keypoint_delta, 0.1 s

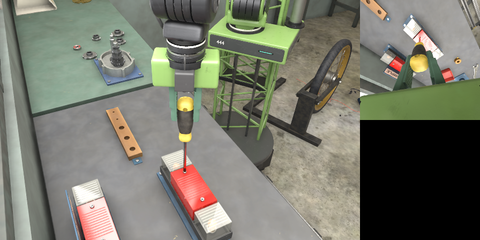R 10 388 470, 0 100 0, 100 0 -7, 30. Base. Camera 1566, 0 64 77, 100 0 0

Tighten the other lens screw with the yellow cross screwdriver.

R501496500509500494491500506 B500500500
